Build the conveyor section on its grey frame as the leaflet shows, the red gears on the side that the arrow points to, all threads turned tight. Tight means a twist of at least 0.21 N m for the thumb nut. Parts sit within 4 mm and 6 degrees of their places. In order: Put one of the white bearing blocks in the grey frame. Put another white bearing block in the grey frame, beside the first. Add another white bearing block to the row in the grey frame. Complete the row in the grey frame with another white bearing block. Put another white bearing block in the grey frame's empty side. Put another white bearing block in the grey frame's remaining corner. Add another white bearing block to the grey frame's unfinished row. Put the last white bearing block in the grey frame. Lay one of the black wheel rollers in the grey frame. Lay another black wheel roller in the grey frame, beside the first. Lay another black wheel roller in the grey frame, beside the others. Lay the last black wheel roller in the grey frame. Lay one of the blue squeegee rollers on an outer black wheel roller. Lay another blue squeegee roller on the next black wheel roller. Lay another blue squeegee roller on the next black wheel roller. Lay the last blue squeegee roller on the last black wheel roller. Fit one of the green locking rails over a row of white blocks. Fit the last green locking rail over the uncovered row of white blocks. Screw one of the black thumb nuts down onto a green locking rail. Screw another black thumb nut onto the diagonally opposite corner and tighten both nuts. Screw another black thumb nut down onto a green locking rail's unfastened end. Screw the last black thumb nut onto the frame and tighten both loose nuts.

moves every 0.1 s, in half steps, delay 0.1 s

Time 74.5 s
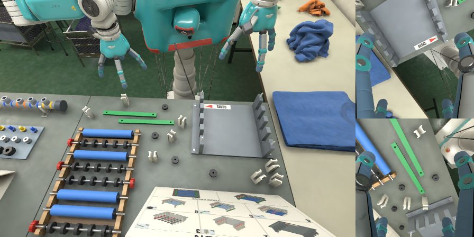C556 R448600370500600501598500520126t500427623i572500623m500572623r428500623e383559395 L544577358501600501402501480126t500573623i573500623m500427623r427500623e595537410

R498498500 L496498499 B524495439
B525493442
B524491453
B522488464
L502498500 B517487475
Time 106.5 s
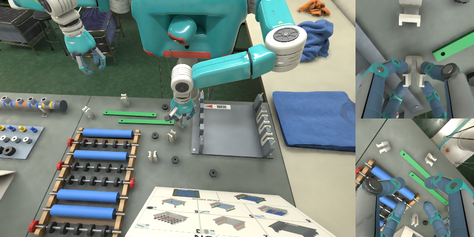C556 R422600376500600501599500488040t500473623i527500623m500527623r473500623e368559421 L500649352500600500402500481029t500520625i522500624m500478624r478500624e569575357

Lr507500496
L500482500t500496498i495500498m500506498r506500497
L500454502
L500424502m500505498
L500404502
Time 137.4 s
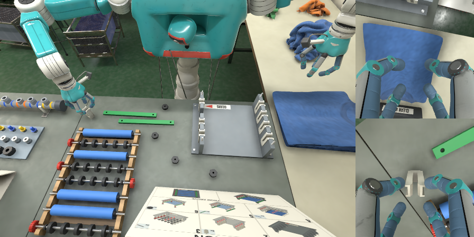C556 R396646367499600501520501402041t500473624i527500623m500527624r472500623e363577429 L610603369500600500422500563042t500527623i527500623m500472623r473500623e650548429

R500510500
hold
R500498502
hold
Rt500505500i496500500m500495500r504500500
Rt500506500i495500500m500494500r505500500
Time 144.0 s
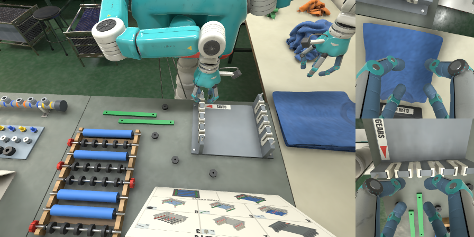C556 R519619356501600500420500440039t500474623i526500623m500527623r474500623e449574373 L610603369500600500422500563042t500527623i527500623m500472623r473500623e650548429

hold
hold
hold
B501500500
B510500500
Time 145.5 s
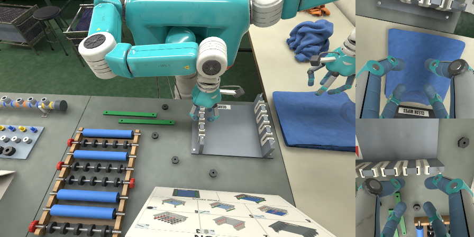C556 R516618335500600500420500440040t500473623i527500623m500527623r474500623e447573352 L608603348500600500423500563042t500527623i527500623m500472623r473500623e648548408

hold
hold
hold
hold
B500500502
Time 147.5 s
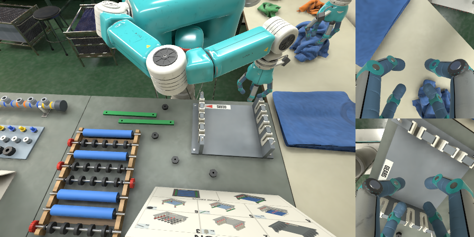C556 R561618358500600500463500407040t500473623i527500623m500527623r474500623e491573336 L633603416500600500401500513042t500527623i527500623m500472623r473500623e636548486

L499498496 B503523514
hold
R498498502
R496496501
hold
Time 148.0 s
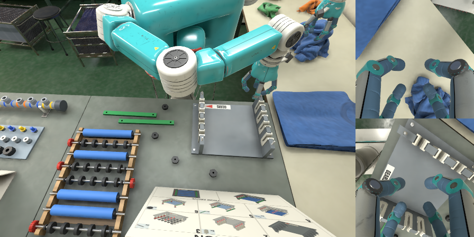C556 R564618359500600500467500405040t500473623i527500623m500527623r474500623e497573335 L633603421500600500400500510042t500527623i527500623m500472623r473500623e633548493

hold
hold
hold
hold
hold
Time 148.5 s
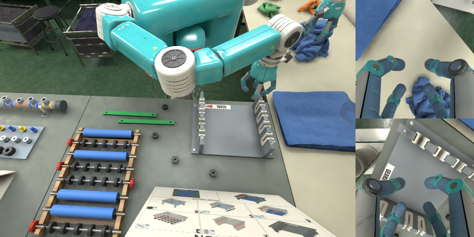C556 R564618359500600500467500406040t500473623i527500623m500527623r474500623e496573335 L633603420500600500401500510042t500527623i527500623m500472623r473500623e633548492

R471502488t500502500i498500500m500499500r501500500 B500500500
R439508476500502500500t500504499i495500499m500494498r505500499
R411512468500506500500t500503500i498500500m500497500r502500500
R398514459500510500500t500502499i497500499m500497499r502500499
R391518454500512500500t500504499i495500499m500495499r504500499
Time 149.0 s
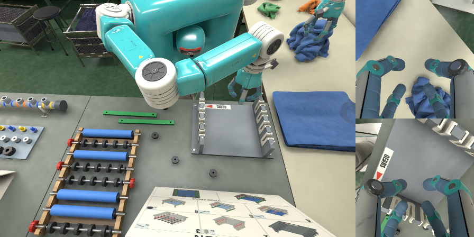C556 R549621353501600500464500407033t500476623i524500622m500523623r476500622e485576328 L633603420500600500401500510042t500527623i527500623m500472623r473500623e633548492

R387518453500514500500t500501500i499500500m500499500r501500500
R385516455500514502500t500503499i496500499m500496499r504500499
R383518457500514502500t500498501i502500501m500502501r498500501e374504476
R382518461500514502500e375504488
R382518465502514500500e369504499
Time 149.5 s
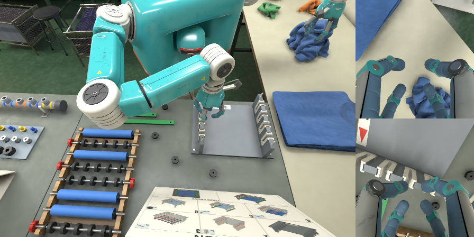C556 R518626340501600500452500412029t500478622i522500622m500521622r478500622e453580317 L633603420500600500401500510042t500527623i527500623m500472623r473500623e633548492

R381518469502514500500r499500501e367500511
R381518471500514502500
R378518476500512502500
R378518480500512500500
R377518486500514500500
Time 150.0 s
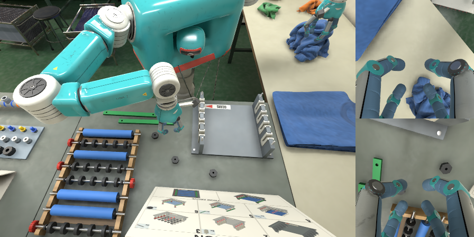C556 R485632332500600500441501419032t500477623i523500623m500523623r477500623e417579321 L633603420500600500401500510042t500527623i527500623m500472623r473500623e633549492

R376518490500514502500
R376518494500514502500
R375518496500514500500
R375518498500514500500
R377518498500512500500
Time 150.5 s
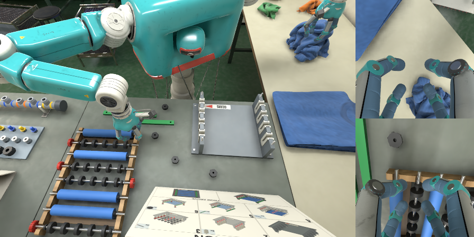C556 R451638330500600500431500428032t500477623i523500623m500523623r477500623e385566344 L633603420500600500401500510042t500527623i527500623m500472623r473500623e633549492

R389514498500510500500
R404512498500508502500
R426510498500506502500
R446506499
R470502500
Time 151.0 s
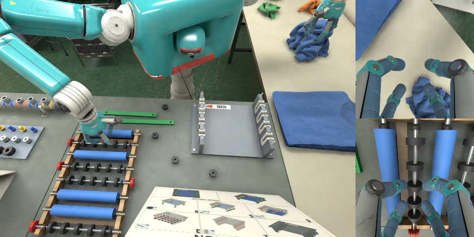C556 R425642329500600500425500433032t500477623i523500623m500523623r477500623e378546364 L633603420500600500401500510042t500527623i527500623m500472623r473500623e633549492

hold
hold
hold
hold
hold
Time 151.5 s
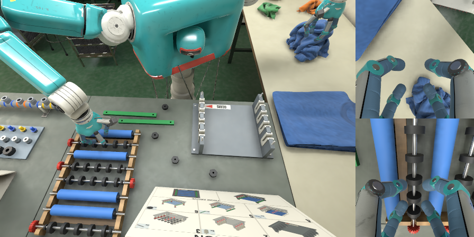C556 R423642329500600500425500434032t500477623i523500623m500523623r477500623e378544366 L633603420500600500401500510042t500527623i527500623m500472623r473500623e633549492

R502498498
hold
hold
hold
R498516504
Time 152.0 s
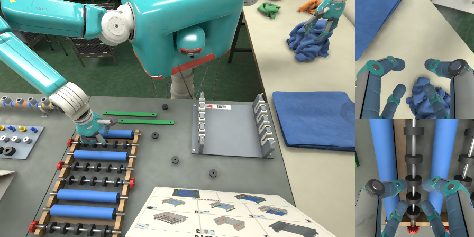C556 R423642329500600500425500433032t500477623i523500623m500523623r477500623e378545366 L633603420500600500401500510042t500527623i527500623m500472623r473500623e633549492

R493534505500502500500
R493546505
R498550504
R500538500
R500522500
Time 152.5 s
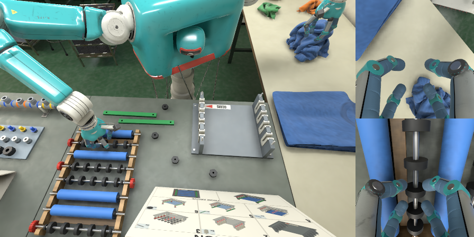C556 R422653330500600500425500434032t500477623i523500623m500523623r477500623e378550361 L633603420500600500401500510042t500527623i527500623m500472623r473500623e633549492

R500508502
R500502502
hold
hold
hold
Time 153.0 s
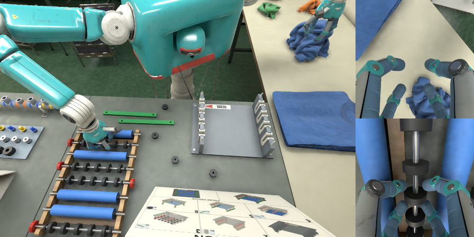C556 R422655330500600500425500434032t500477623i523500623m500523623r477500623e378553360 L633603420500600500401500510042t500527623i527500623m500472623r473500623e633549492

hold
hold
R498496500
hold
hold
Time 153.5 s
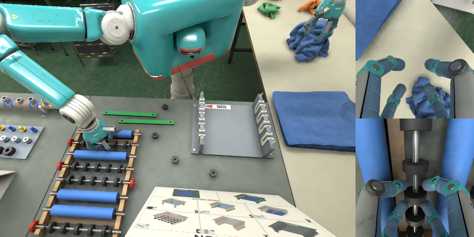C556 R422655330500600500425500434032t500477623i523500623m500523623r477500623e378553360 L633603420500600500401500510042t500527623i527500623m500472623r473500623e633549492

hold
Rt500505500i496500500m500496500r505500500
hold
Rt500505500i496500500m500496500r505500500
Rt500505500i496500500m500495500r505500500
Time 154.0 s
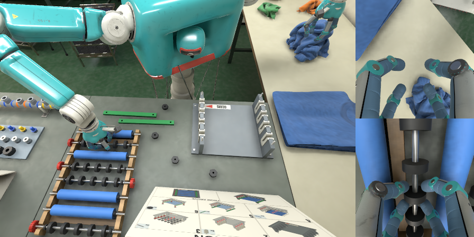C556 R422655330500600500425500434025t500481623i520500623m500520623r480500623e378552360 L633603420500600500401500510042t500527623i527500623m500472623r473500623e633549492

Rt500505500i496500500r505500500
Rt500505500i496500500m500495500r505500500
Rt500500499i495500500m500495500r506500500
Rt500499499i495500500m500495500r506500499
Ri495500500m500500499r501500499
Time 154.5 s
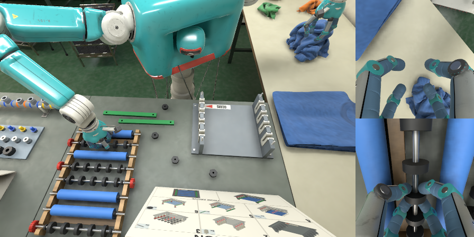C556 R422655330500600500425500434017t500484623i516500623m500515624r486500624e378552360 L633603420500600500401500510042t500527623i527500623m500472623r473500623e633549492

Rt500509497i491500495m500490495r511500494
Rt500517492i480500487m500480487r521500487
Rt500521488i473500480m500472481r529500480
R502480502i474500482
R504450502i475500483r527500481
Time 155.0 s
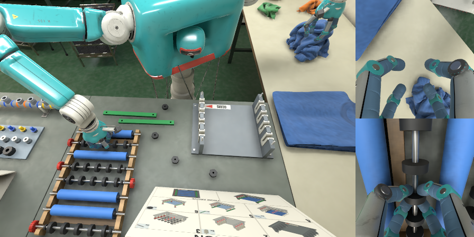C556 R422655330500600500425500434011t500487622i513500622m500512622r488500623e378553360 L633603420500600500401500510042t500527623i527500623m500472623r473500623e633549492

R526434503t500518489
R565438508
R597452514
R615466517
R621472518500502500500e534584408
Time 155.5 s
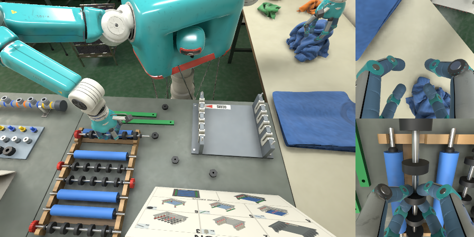C556 R438641332500600500425500434011t500487622i513500622m500512622r488500623e379551359 L633603420500600500401500510042t500527623i527500623m500472623r473500623e633549492

R623476518
R625476518
R622478520
R620476520500500498500
R623476518
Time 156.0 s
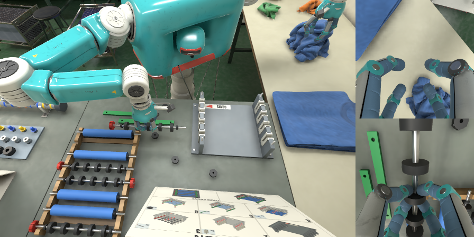C556 R471635337500600500424500434011t500487622i513500622m500512622r488500623e397575332 L633603420500600500401500510042t500527623i527500623m500472623r473500623e633548492

R625476514
R623476512
R622476508e637506471
R621476499e629496484
R622476492e620488493
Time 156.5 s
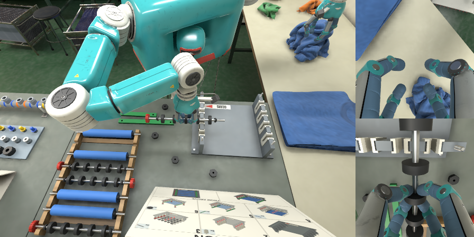C556 R506629339500600500425500434011t500487622i513500622m500512622r488500623e434583317 L633603420500600500401500510042t500527623i527500623m500472623r473500623e633548492

R621476481
R617478471
R615480464
R599498464
R576524471
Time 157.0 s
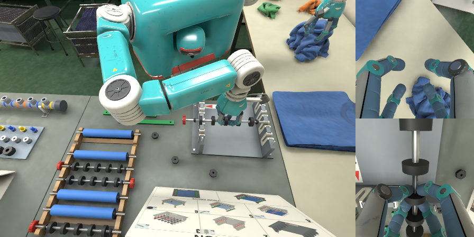C556 R538625332500600500424500435011t500487622i513500622m500512622r488500623e465580319 L633603420500600500401500510042t500527623i527500623m500472623r473500623e633549492

R547540480i475500482m500475483
R517546490
R502536498
hold
hold
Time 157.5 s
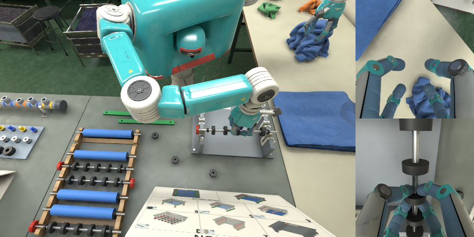C556 R547635329500600500425500434011t500487622i513500622m500512622r488500623e475584323 L633603420500600500401500510042t500527623i527500623m500472623r473500623e633549492

R498496500500502500500
hold
hold
R498504502500500502500
R498512500499500506500
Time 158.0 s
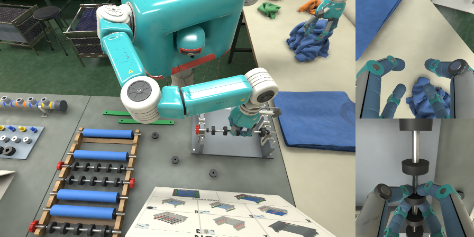C556 R547635329500600500424500435011t500487622i513500622m500512622r488500623e475584323 L633603420500600500401500510042t500527623i527500623m500472623r473500623e633549492

R498516500
R498516502
R498518502
R500520502
R500526502
